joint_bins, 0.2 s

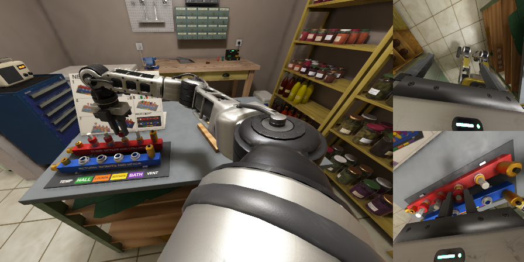R joints 81 45 -71 77 -99 100 100, 528 -291 107, 1 0 -100, -94 -34 -1, 25. L joints -7 128 38 115 136 -95 43, 305 265 318, 0 0 -100, 0 -100 0, 110. Torso joints 382. Base. Head -62 38. Camera 80 -76 427, 37 -69 -62, -88 -47 0

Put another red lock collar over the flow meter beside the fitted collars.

128 128 128 128 128 128 128 44 128 128 128 128 128 128 128 255 128 128 128 128 128 128
